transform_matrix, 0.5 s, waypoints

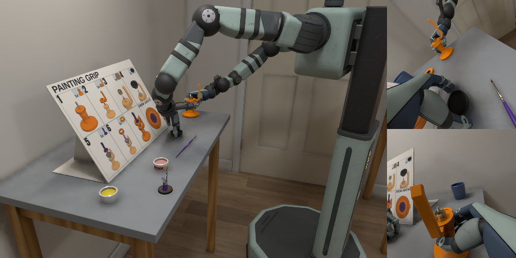R 525 207 844, -27 86 -43, 95 30 0, 27, tips 13 18 105, 18 57 106, 3 57 106, -10 56 103. L 429 410 819, -11 -9 -99, -64 77 0, 62, tips 13 -2 104, 20 -77 105, 5 -77 105, -9 -34 55. Base. Camera -244 1151 1258, 57 -72 -40, -78 -62 0
right matrix: -0.129 0.953 -0.272 0.525 0.409 0.301 0.861 0.207 0.903 0.000 -0.429 0.844; gripper: 0.027; thumb: 0.013 0.018 0.105; index: 0.018 0.057 0.106; middle: 0.003 0.057 0.106; ring: -0.010 0.056 0.103
left matrix: -0.760 -0.641 -0.110 0.429 -0.634 0.768 -0.095 0.410 0.145 -0.002 -0.989 0.819; gripper: 0.062; thumb: 0.013 -0.002 0.104; index: 0.020 -0.077 0.105; middle: 0.005 -0.077 0.105; ring: -0.009 -0.034 0.055
base: 0.000 0.000 0.000

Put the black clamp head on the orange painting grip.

right matrix: -0.129 0.953 -0.274 0.524 0.410 0.303 0.861 0.206 0.903 -0.002 -0.429 0.844; gripper: 0.010; thumb: 0.014 0.034 0.102; index: 0.017 0.048 0.104; middle: 0.003 0.052 0.104; ring: -0.010 0.053 0.102
left matrix: -0.765 -0.634 -0.112 0.428 -0.627 0.773 -0.095 0.410 0.146 -0.003 -0.989 0.819; gripper: 0.063; thumb: 0.013 -0.001 0.104; index: 0.020 -0.076 0.105
